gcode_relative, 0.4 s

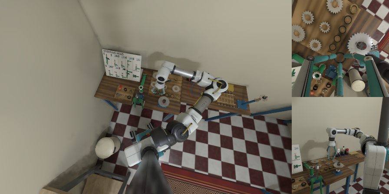R 408 -289 930, 1 0 -100, -80 60 -1, 30, tips 0 -22 199, 18 10 199, -19 10 198. Base. Camera 106 -32 1784, 33 -14 -93, -41 -91 0

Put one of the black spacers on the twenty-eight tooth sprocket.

G91 G1 X-57.5 Y-17.1 Z-2.3 A0.0 B0.0 C0.0 S15.7
